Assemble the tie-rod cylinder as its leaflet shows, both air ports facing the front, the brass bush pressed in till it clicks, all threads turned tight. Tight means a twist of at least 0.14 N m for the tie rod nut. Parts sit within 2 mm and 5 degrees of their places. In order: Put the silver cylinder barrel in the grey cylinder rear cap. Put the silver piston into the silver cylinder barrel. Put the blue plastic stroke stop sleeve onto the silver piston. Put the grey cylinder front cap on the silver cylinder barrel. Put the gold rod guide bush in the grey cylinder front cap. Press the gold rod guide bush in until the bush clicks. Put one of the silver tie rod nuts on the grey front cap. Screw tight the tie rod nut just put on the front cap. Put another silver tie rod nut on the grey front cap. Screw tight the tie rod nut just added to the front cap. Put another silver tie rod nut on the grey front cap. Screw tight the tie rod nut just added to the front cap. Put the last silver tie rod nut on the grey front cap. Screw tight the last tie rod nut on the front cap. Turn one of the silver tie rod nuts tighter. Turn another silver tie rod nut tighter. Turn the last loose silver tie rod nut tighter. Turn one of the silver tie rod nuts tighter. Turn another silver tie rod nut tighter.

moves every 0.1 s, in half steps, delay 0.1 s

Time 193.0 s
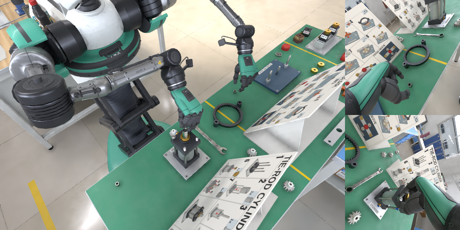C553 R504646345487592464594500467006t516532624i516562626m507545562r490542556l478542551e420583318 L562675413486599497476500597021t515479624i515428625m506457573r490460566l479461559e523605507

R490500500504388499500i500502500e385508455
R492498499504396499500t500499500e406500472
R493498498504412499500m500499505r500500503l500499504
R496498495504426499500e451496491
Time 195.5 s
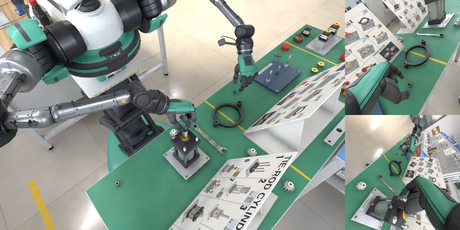C553 R503646345518593467588500548001t514535624i516558625m507543570r490540561l479540555e399583312 L562675413486599497476500597021t515479624i515428625m506457573r490460566l479461559e523605507

R503498500499536498500m500500497r500501497l500500498
hold
Rt502514495m500500497r500501497l500501498
hold
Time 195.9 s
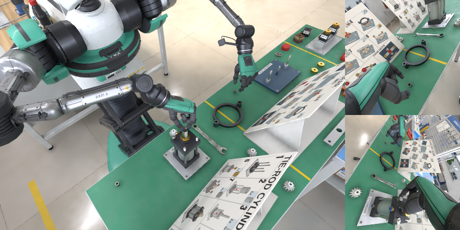C553 R504646345513593465594500534001t515535624i516557625m507543567r490541559l479540553e402583312 L562675413486599497476500597021t515479624i515428625m506457573r490460566l479461559e523605507

Rt502511497i502490497
R499500498t500503499i500496499m500500501r500500501l500500501
R499502498t500499500i500501500
R497500500t500498500
R496498498t500498500i500501500
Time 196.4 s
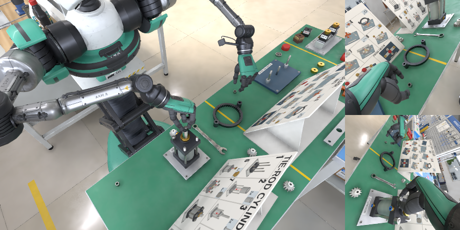C553 R503646345513593465594500534003t515534624i516559626m507543566r490541558l479540553e402583312 L562675413486599497476500597021t515479624i515428625m506457573r490460566l479461559e523605507

Rt500497500i500502499
Rt500496500i500503499
Rt500498500i499503499
Rt500499500
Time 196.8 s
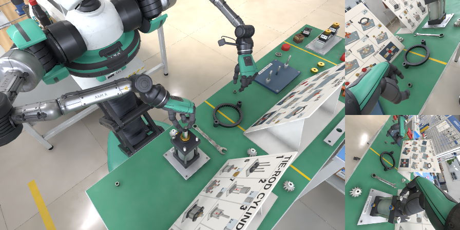C553 R503646344513593465594500534008t515530624i516562625m507544567r490541559l479540553e401583312 L562675413486599497476500597021t515479624i515428625m506457573r490460566l479461559e523605507

Rm500500502r500500502l500500501
Rm500500505r500498503l501498503
Rr500498503
Rm499500505r500498503l501499503
R500496500t500496500i500503500m499500502r500500502l500500502
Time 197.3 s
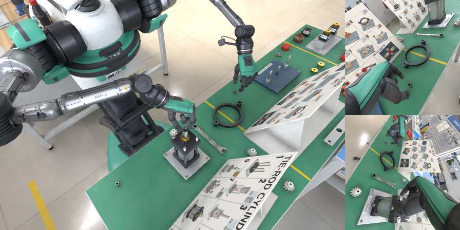C553 R503646344513593465594500534009t515530624i515564625m507543571r490539562l479538556e401583312 L562675413486599497476500597021t515479624i515428625m506457573r490460566l479461559e523605507

R500476500t500492500i500508500m499500502r500500502
R500454500t500492500m500500502l500500502
R498432501r500500502
R492422496501502502500
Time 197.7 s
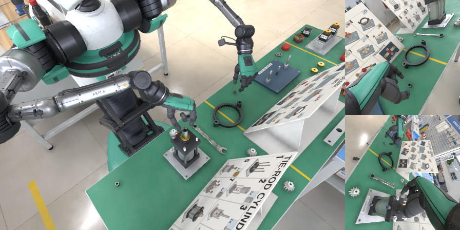C553 R503637344513593465594500534020t515522624i515572625m506543574r490539564l479538558e400580313 L562675413486599497476499597021t515479624i515428625m506457573r490460566l479461559e523605507

R466438478507514502500r500501501l500501501
R439464458510528503500r500501501e433488497
R420484445511536502500e414496498
R413496442514540502500
